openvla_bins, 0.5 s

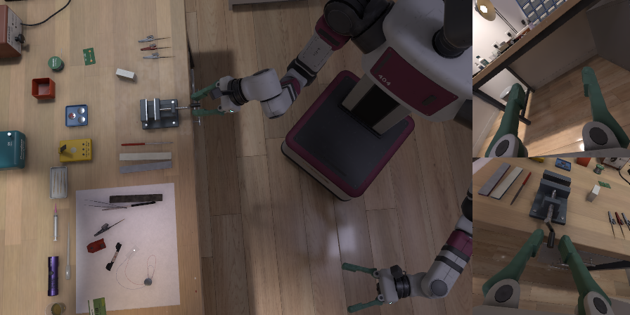R -103 -144 1089, -83 18 52, -8 -98 20, 28. L 313 361 1111, -100 5 8, -1 -87 49, 100. Camera 1822, 0 -20 -98

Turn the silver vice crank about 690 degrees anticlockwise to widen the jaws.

128 128 128 128 128 128 23 128 128 128 128 128 128 255
